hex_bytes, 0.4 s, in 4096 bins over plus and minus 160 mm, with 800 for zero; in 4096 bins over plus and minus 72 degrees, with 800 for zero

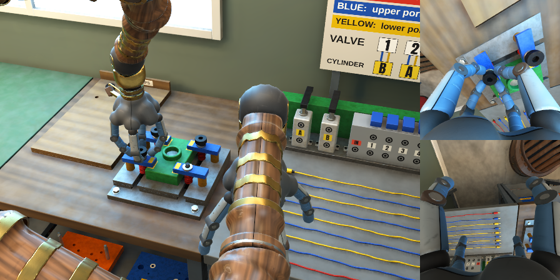R 72 730 658, 0 100 0, -34 0 94, 195, tips 0 -110 179, 109 0 179, 0 109 179, -109 0 179. L -212 841 1057, 0 100 1, 2 -1 100, 33, tips 0 25 179, 26 0 179, 0 -27 179, -27 0 178. Base. Camera 952, -2 61 79, 100 3 0

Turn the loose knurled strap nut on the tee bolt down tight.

80080080080080080000080080080080080080080080080080080080080080380F7FE801ABDECE8007AA7D57868037BD80A8757C88768017C8800800800
